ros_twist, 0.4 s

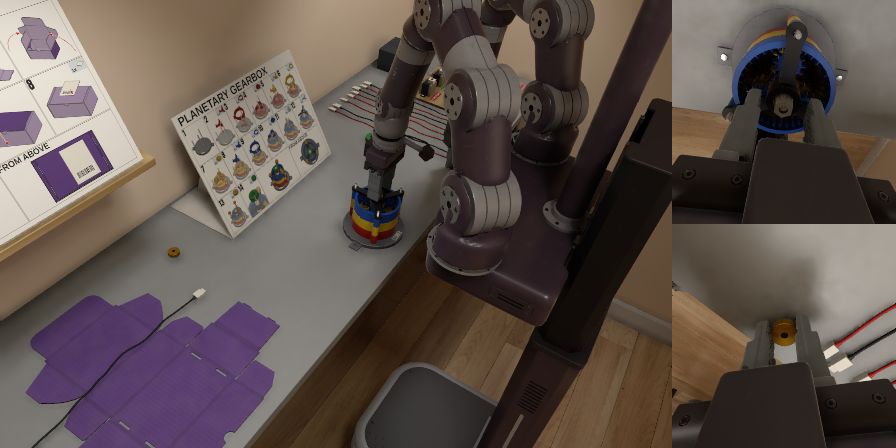R 270 -335 27, 0 0 -100, 84 -55 -1, 24. L 332 -19 121, 1 -1 -100, 0 -100 1, 43. Base. Camera -106 932 948, 37 -64 -67, -83 -55 7

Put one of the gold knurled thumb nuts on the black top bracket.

right_twist: {linear: {x: 0.068, y: 0.180, z: 0.089}, angular: {x: 0.00, y: 0.00, z: 1.29}}
right_gripper: {position: 0.015}
left_twist: {linear: {x: 0.007, y: 0.181, z: 0.099}, angular: {x: 0.00, y: 0.01, z: 0.29}}
left_gripper: {position: 0.077}
cmd_vel: {linear: {x: 0.000, y: 0.000}, angular: {z: 0.000}}
